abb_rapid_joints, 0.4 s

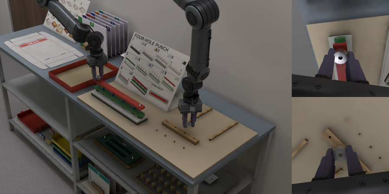R joints -14 75 -62 94 -14 -18 29, 100 -491 110, 0 0 -100, -85 53 0, 27. L joints -18 33 -77 106 29 -68 -55, 29 91 130, 0 0 -100, 96 -28 0, 27. Torso joints 736. Base. Camera -1023 -1422 1145, 58 62 -53, 74 -67 2
T_ROB_R: MoveAbsJ [-14.0,75.0,-61.7,93.6,-14.0,-18.3,29.4], vmax, fine, tool0;
T_ROB_R: g_MoveTo 27.1;
T_ROB_L: MoveAbsJ [-18.0,32.6,-76.5,106.1,29.4,-67.8,-55.3], vmax, fine, tool0;
T_ROB_L: g_MoveTo 27.1;
Set_torso [735.6];
Set_base [0.0,0.0,0.0];

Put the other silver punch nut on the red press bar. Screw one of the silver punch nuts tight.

T_ROB_R: MoveAbsJ [-16.7,74.7,-62.7,108.9,-11.3,-33.2,31.4], vmax, fine, tool0;
T_ROB_R: g_MoveTo 0.0;
T_ROB_L: g_MoveTo 0.4;
Set_base [0.0,0.1,0.0];
